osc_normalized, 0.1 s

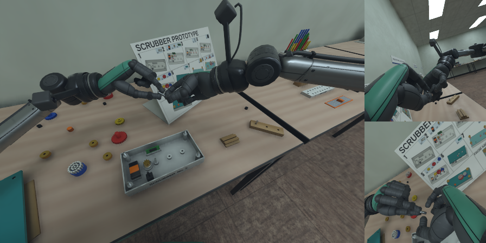R 514 48 180, -27 87 -41, 93 12 -36, 11, tips 18 28 106, 18 66 108, 6 43 74, -10 40 65, -21 39 60. L 517 62 198, -4 -85 -52, -35 50 -79, 0, tips 15 -37 124, 16 -55 125, 7 -43 71, -10 -40 63, -22 -40 57. Base. Head 0 26. Camera 244 0 371, 69 0 -72, 0 -100 0

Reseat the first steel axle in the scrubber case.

[0.004, -0.016, 0.008, 0.000, 0.000, 0.000, 0.75, 0.000, 0.000, 0.000, 0.000, 0.000, 0.000, 0.000, 0.000, 0.000, 0.000, 0.000, 0.000, 0.000, 0.000, 0.000, 0.000, 0.000, 0.000, 0.000, 0.000, 0.000, 1.00, 0.000, 0.000, 0.000, 0.000, 0.000, 0.000, 0.000, 0.000, 0.000, 0.000, 0.000, 0.000, 0.000, 0.000, 0.000, 0.000, 0.000, 0.000, 0.000, 0.000]
